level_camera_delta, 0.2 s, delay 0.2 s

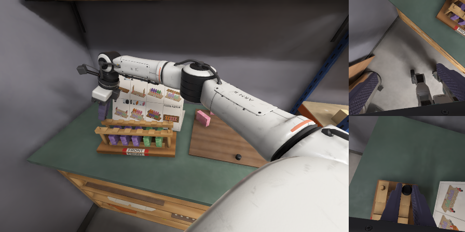R -318 377 456, -42 91 2, 7 1 100, 21. L -415 129 121, 0 100 0, 81 0 59, 128. Base. Head -36 40. Camera 533, 0 64 77, 100 0 0

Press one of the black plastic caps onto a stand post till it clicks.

R500510500500500500479 L500500500 B500500500
